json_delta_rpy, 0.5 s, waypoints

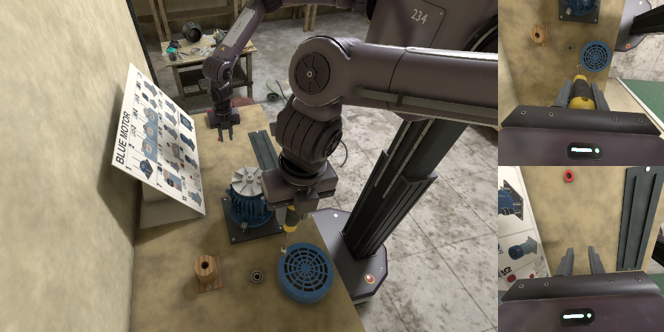R 499 -289 132, 0 0 -100, -100 0 0, 26. L 444 245 393, 0 0 -100, -100 0 0, 33. Base. Camera 570 475 821, -13 -65 -75, -97 23 -3

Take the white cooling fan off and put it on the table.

{"right": {"position": {"x": -17.0, "y": 167.4, "z": 99.9}, "rotation": {"roll": 0.2, "pitch": 0.2, "yaw": 0.0}}, "left": {"position": {"x": -0.2, "y": 0.1, "z": 0.4}, "grip": 0.00}, "base": {"forward": 0.0, "left": -0.1, "turn_left": 0.0}}
